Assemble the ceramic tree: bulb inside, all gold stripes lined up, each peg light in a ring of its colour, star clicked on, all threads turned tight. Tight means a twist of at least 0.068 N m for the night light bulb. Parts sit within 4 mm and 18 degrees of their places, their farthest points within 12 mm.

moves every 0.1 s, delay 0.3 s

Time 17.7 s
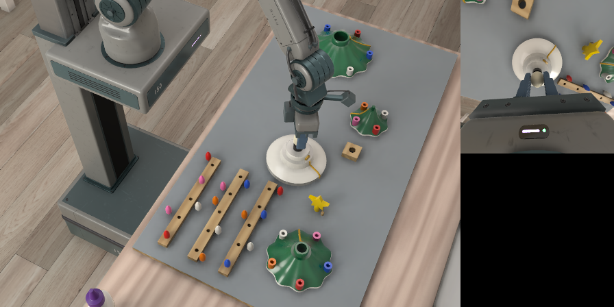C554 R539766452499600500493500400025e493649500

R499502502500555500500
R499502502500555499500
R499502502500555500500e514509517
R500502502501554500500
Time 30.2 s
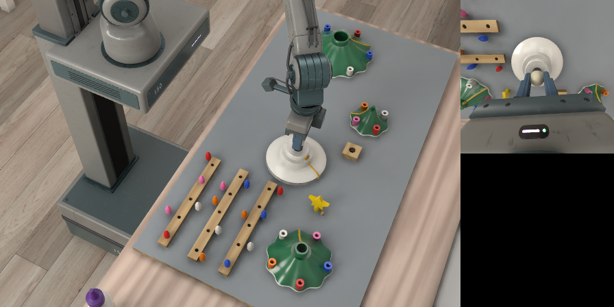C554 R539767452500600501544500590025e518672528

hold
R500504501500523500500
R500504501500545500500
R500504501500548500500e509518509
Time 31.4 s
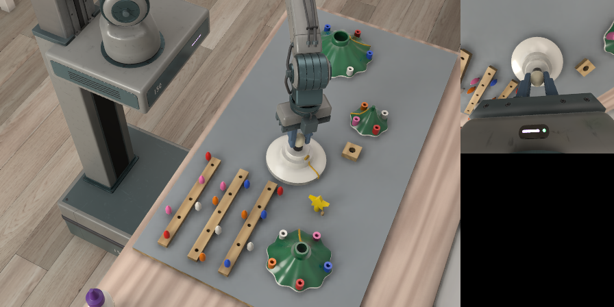C554 R539767452500600500596500530025e522679533

hold
hold
hold
R500498500
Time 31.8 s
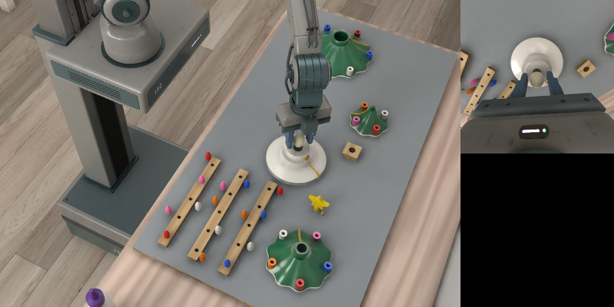C554 R539768452500600500596500530039e522680533

R500491500
R500484500
R500478498
R499477492500498500484
R497486478500492500500
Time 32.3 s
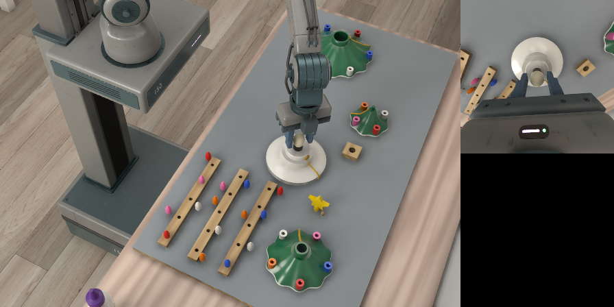C554 R539766452500600500596500530039e521679533

R493499465501483501500
R488513461501472500500e502505461
R483523463500465500500
R480528470499466500500
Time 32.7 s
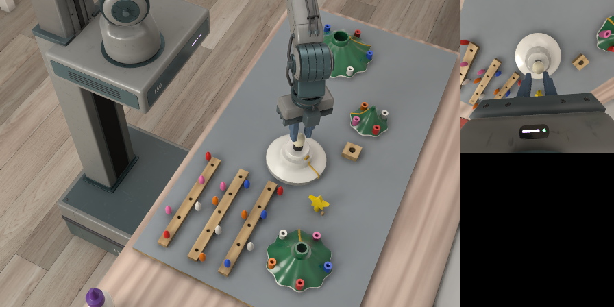C554 R539758448500600500594500535023e520675530

R480529475500472500500
R485524484500483500500
R492516492500493500500
R498508498
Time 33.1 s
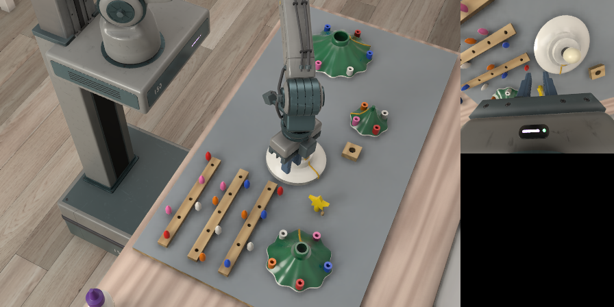C554 R532767432499600501569500572023e520677513

hold
R500500500
hold
hold
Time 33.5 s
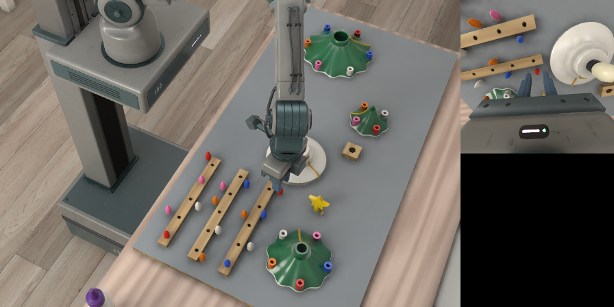C554 R528774427499600501557500582023e520680507

hold
R500510500
R500519500499499499500
R500520499
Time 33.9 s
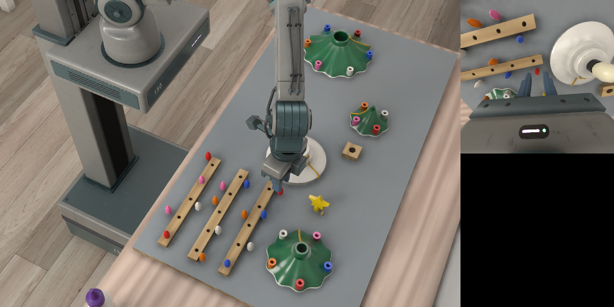C554 R528774428499600501557500582023e520680507

R500514500500500500500
R500507500e503507500
R500502500
hold
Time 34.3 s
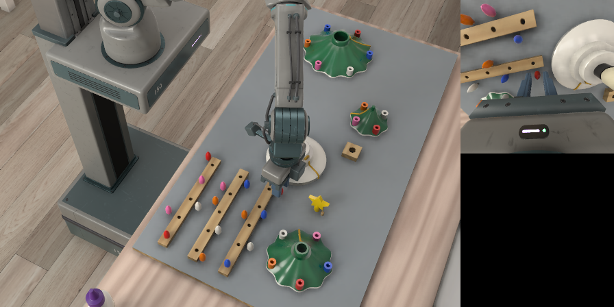C554 R528780427500600500556500583023e521682506

R500500500500500500486
hold
hold
hold
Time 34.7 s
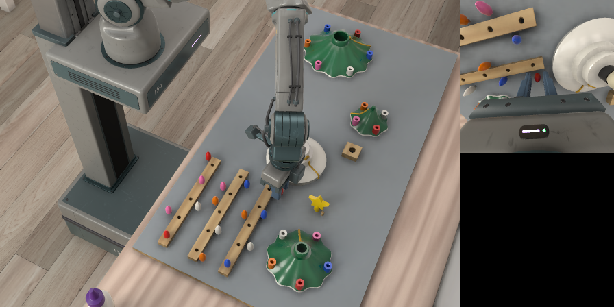C554 R528782427500600500556500583023e522684506

R499500500500500500496
hold
R500500500
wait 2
R500494500
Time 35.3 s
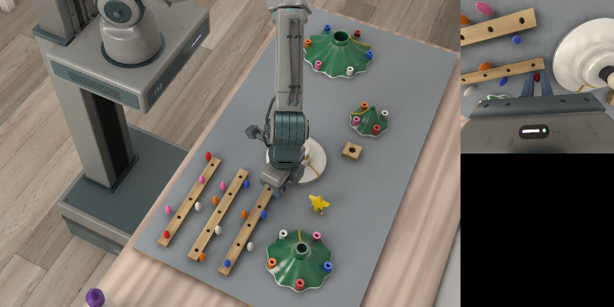C554 R528782427500600500556500583013e522684505

R502486501
R510477508500498500500
R520472515500495500500
R529472523500490500500
R535474529500486500500
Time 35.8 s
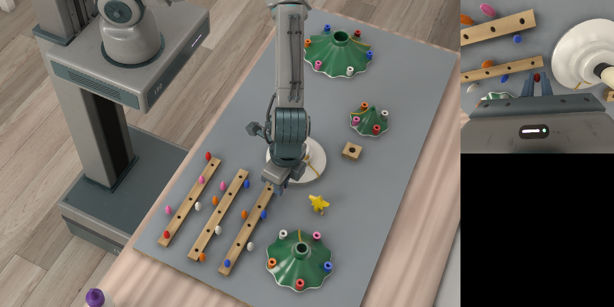C554 R530777429500600500555500583013e521681508

R536477534500483500500e498490529
R535481537500481500500e498492529
R533486541500478500500e496491529
R530489544500476500500
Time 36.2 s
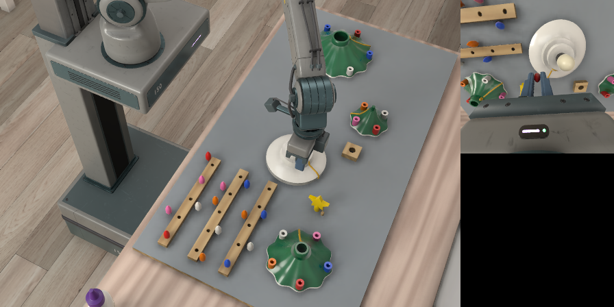C554 R542766438500600500541500591013e519676516

R527492547500475500500
R525495548500474500500
R523497549501473500500
R522499550501473500500e493495526
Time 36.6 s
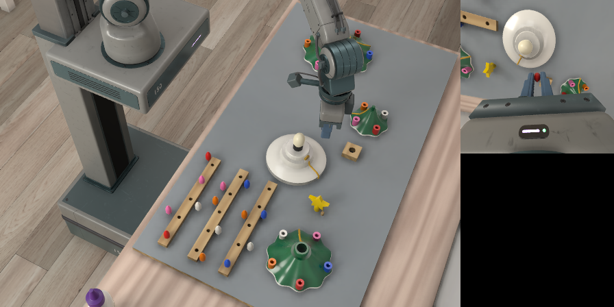C554 R557760459500600500504500600013e517671531

R521501550500473500500
R520502551500473500500
R519502551500473500500
R518503551500473500500
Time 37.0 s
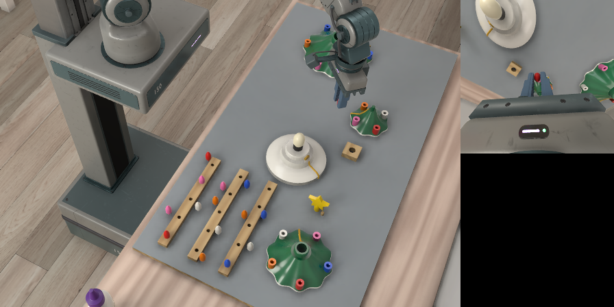C554 R566760481500600500464500593013e513668543

R517504552500474500500
R517504552500476500500
R516504552500477500500e496505521
R515505552500479500500
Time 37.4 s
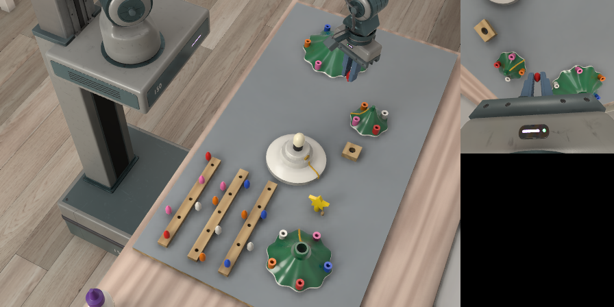C554 R574761503499600499430500572013e510666551

R514506552500481500500
R514506552501482500500
R514506552501483500500
R513506552500485500500
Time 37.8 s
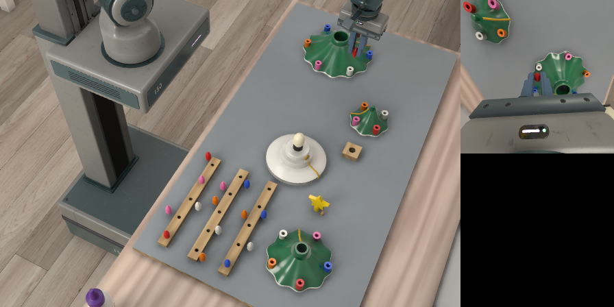C554 R580763523499600499413500549013e508668558

R512507551500487500500e499515519
R510508546500490500500
R507508533500494500500
R505507519500497500500
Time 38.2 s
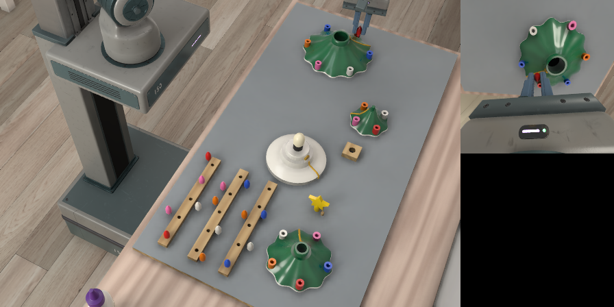C554 R586766545499600499403500526013e507672565

R502504508
hold
hold
hold
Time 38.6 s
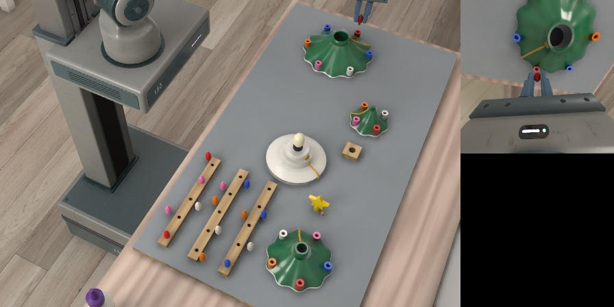C554 R588769558499600499402499518013e508677571

hold
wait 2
R500500499
hold
hold
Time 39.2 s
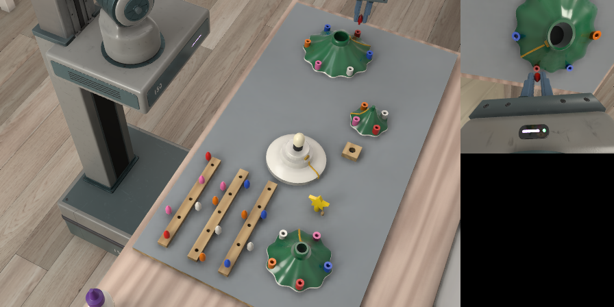C554 R588769558499600499402499518013e508678571

hold
R500507499
R501514498501500500500
R501516498
R500513499
R499510501
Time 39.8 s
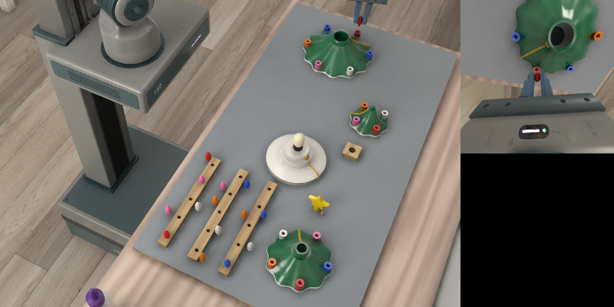C554 R588771558499600499402499518013e508678571

R500507500
R500506499
R499505499
hold
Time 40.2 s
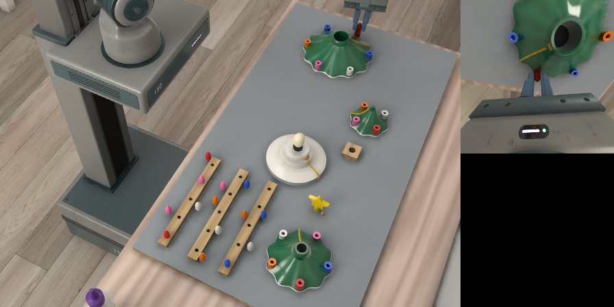C554 R589776558499600500402499518013e510681570

hold
hold
R500500500500500500510
hold
hold
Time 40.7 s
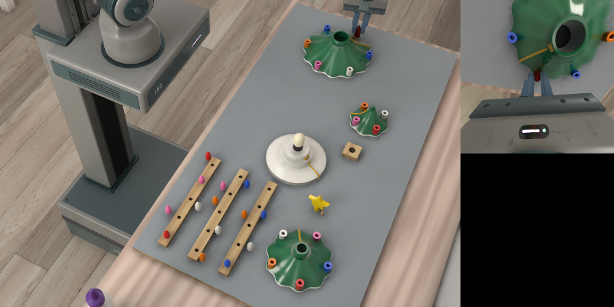C554 R588778557499600500402499518013e510682570

hold
R500499500
R500498500
R500494500
R500488500
R498482498
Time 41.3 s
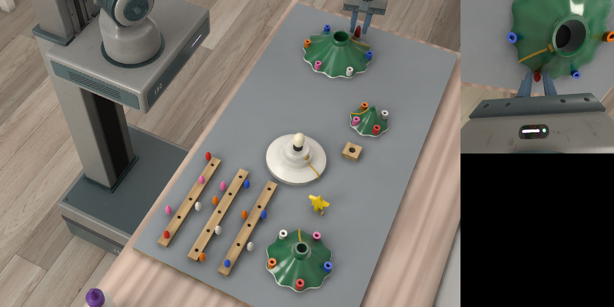C554 R588778558499600500402499518023e510682570

R495477495500502500500
R488477488500512500540
R478483479500526500540e485481505
R472488473500534500538e483482507
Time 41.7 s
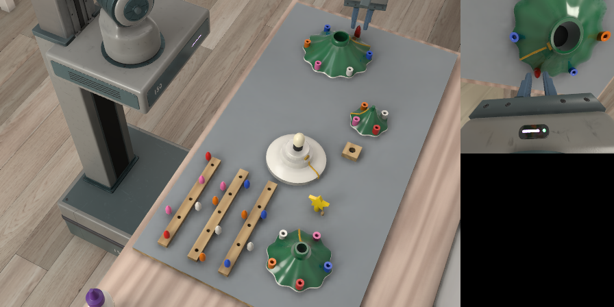C554 R588772557499600500402499519023e508677570

R472490473500535500500
R477495478500527500500
R486501486499515501500
R493505493499506501500
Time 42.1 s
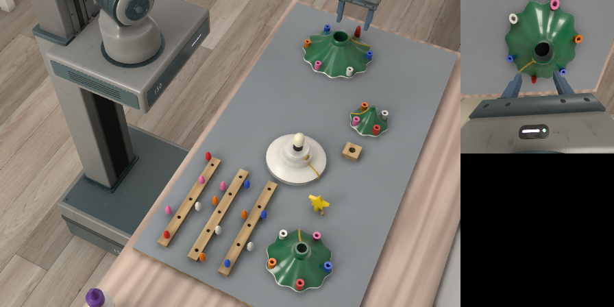C554 R580766549500600500413500549065e503671571

hold
hold
hold
hold
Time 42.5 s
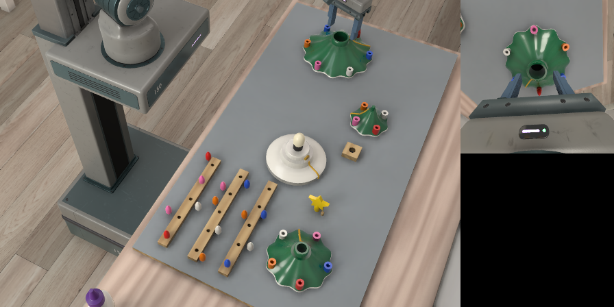C554 R573765543499600499429500571065e500668572

hold
R500500501
hold
hold
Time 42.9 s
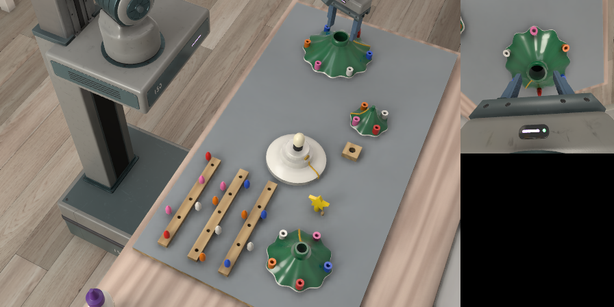C554 R573765543499600499429500570065e500668572

hold
R500507499
R500515499501501500500
R500517499
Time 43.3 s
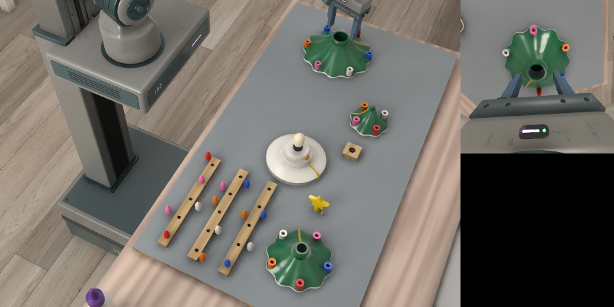C554 R573765543499600499429500570065e500668572

R500514499500500500500
R500508500
hold
hold
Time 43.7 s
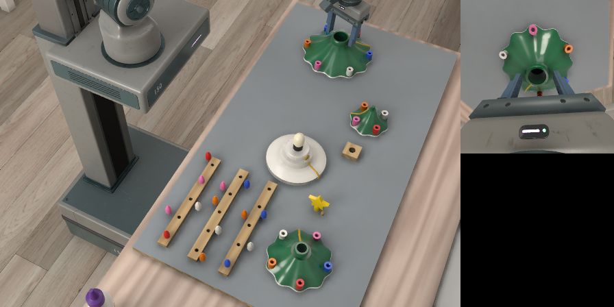C554 R573771543499600500430499571065e502670572

R500500499500500500475
hold
hold
hold
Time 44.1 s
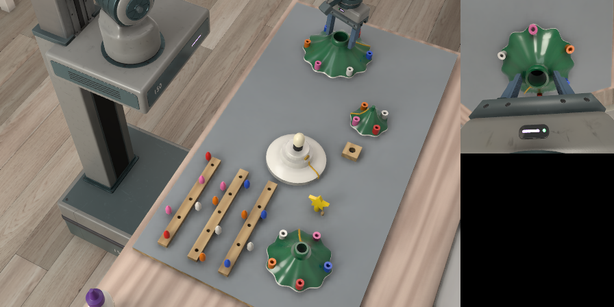C554 R573773543499600500429499571051e503671572

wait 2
R500490500
R499478499
R497462495500501499500
R493452488500502499500e484477495
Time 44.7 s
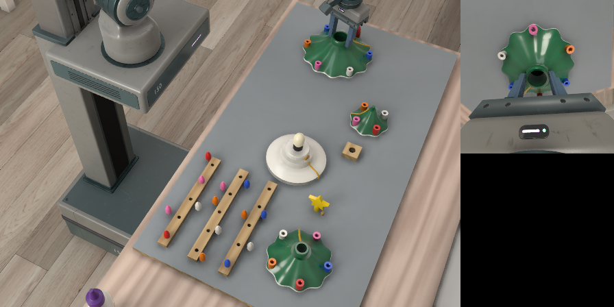C554 R573772543499600500429499571047e503671572

R488452478500505500500
R483459468500509500500
R480469459500513500500
R479477455500515500500
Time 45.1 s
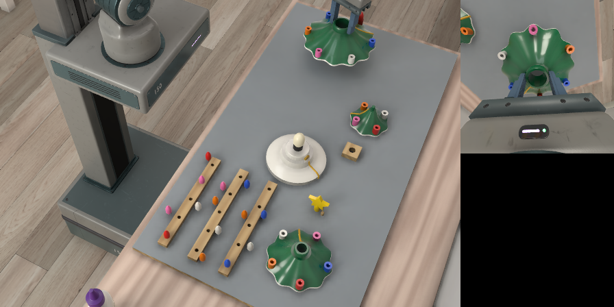C554 R571756539500600500431500572047e498664571

R480484454500517501500
R482489455500518500500e502495487
R484492456500519500500
R484493456500519500500
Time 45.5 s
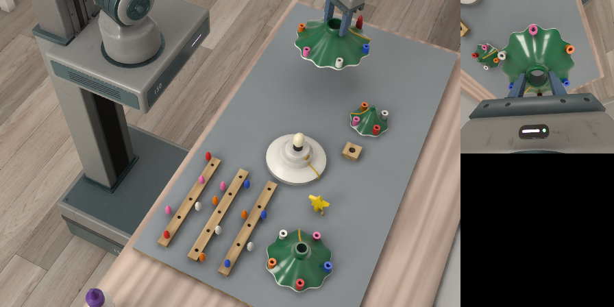C554 R562743519499600500450499587047e492654563

R485493456500518500500
R485494456500518500500
R484494455500519500500
R484494454500519500500
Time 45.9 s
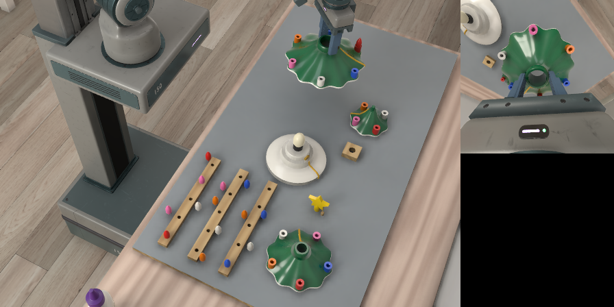C554 R555741500499600501476499597047e495653556

R484494453500518500500e514505480
R483494451499516500500
R483495449499515500500
R482497448500514500500
